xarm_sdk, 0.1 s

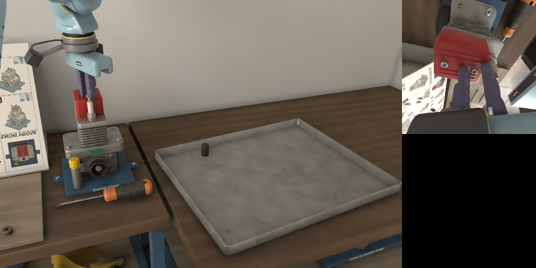R 563 -190 206, 1 0 -100, -89 -46 -1, 16. Base. Camera -201 -146 507, 81 -33 -48, -36 -93 3
arm.set_servo_cartesian([563.0, -189.6, 206.0, -179.6, 0.0, -62.7])
arm.set_gripper_position(184)
base.move(0.0, 0.0, 0.0)

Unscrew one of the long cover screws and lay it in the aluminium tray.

arm.set_servo_cartesian([563.8, -192.5, 205.0, -179.6, 0.0, -90.2])
